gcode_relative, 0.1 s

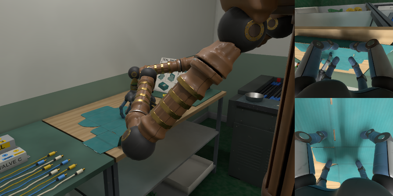R 815 -130 21, 0 1 -100, 76 65 1, 140, tips 0 -80 179, 79 1 179, 0 80 178, -80 -1 179. L 615 56 111, 33 -17 -93, -60 72 -34, 55, tips 0 39 177, 37 0 176, 0 -36 176, -36 0 176. Base. Camera -147 939 642, 59 -73 -33, -78 -63 -1

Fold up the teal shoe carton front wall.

T1 G91 G1 X0.0 Y0.0 Z0.0 A0.0 B0.0 C0.0 S140.7
T2 G91 G1 X-2.0 Y0.6 Z1.6 A0.0 B0.0 C0.0 S60.3
T2 M100 (index) 2.3 -0.1 1.7
T2 M100 (middle) 0.0 -2.9 1.6
T2 M100 (ring) -2.4 0.0 1.6
